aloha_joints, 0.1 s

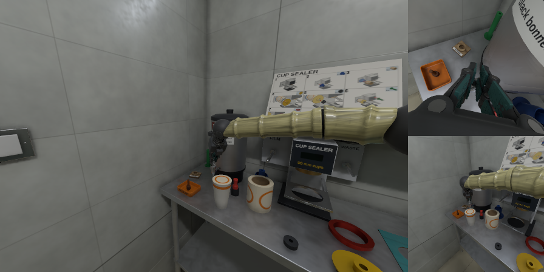R joints 130 20 64 92 98 53 51, 859 77 197, 58 22 -79, 36 -93 0, 11. Torso joints 396. Base. Camera 141 14 477, 96 16 -22, 16 -99 0
[2.274, 0.352, 1.110, 1.607, 1.719, 0.929, 0.887, 0.10, 0.396, 0.000, 0.000, 0.000]

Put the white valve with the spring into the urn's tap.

[2.272, 0.350, 1.114, 1.600, 1.729, 0.934, 0.878, 0.06, 0.395, 0.000, 0.000, 0.000]
